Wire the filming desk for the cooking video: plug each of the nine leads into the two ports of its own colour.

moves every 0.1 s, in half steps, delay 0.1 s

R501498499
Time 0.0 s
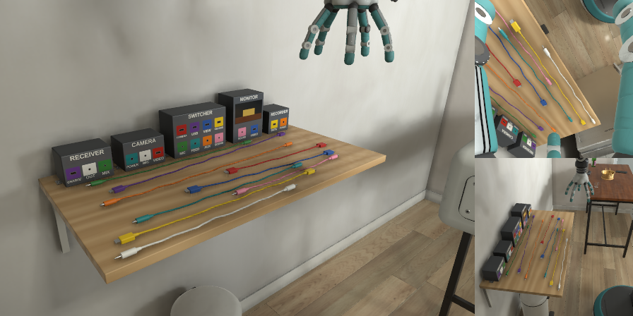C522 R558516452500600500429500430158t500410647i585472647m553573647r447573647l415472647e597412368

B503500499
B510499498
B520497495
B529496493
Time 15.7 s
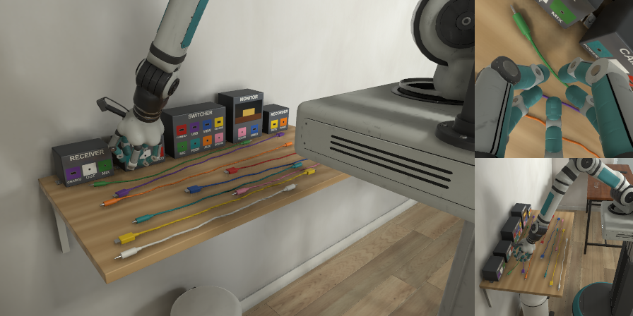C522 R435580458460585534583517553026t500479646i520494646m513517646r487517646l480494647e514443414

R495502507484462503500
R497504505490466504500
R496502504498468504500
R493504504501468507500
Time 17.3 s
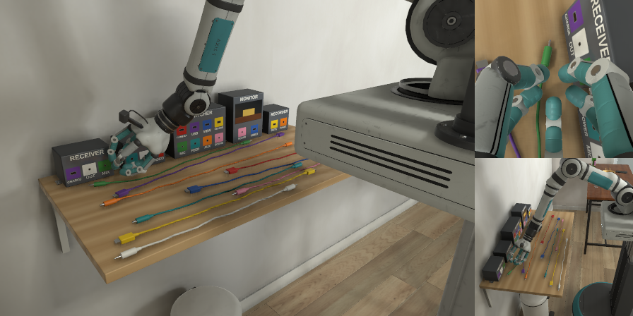C522 R427586460425566494513524596026t500479646i520494646m513517646r487517646l480494647e516456434

hold
R501498499
R492502497499498501500
R479506492
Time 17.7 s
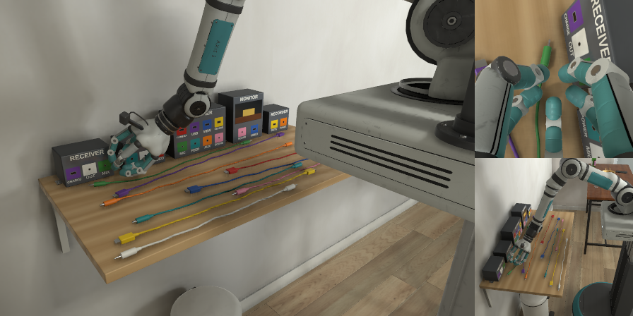C522 R427586460425566494513523596026t500479646i520494646m513517646r487517646l480494647e516456434

R469512490
R465514488
R475516490
R489518494
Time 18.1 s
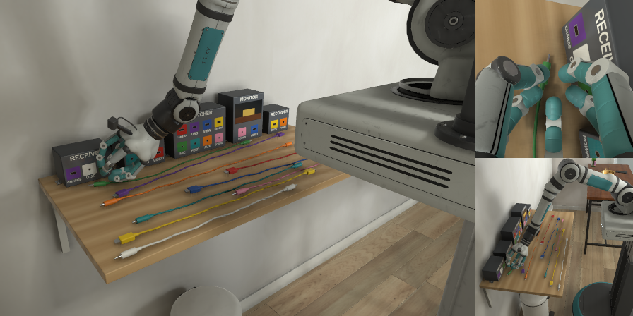C522 R420590458425566493512524596026t500479646i520494646m513517646r487517646l480494647e512461433

R497514500
R500512500t500501500i499500500m499499500r501499500l502501499
R501506499t500504500i496501500m497496500r503496500l505502499
R501504499l505502500
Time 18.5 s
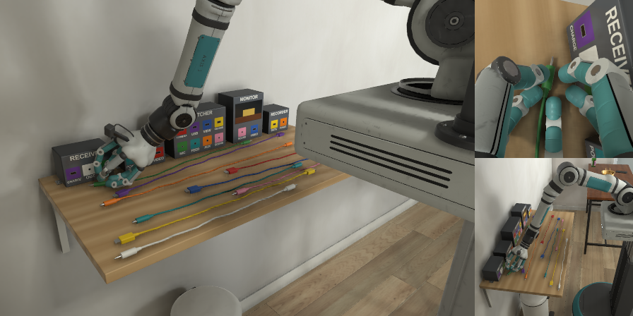C522 R418593458425566494512524596025t500479646i520494646m512517646r488517646l481494647e510464433

R503504500t500504500i496501500m497496500r503496500l504501500
R503502500t500504500i496501500m497496500r503496500l505501500
R504502499t500504500i496501500m497496500r503496500l505501500
Rt500504500i496501500m497496500r503496500l505502500
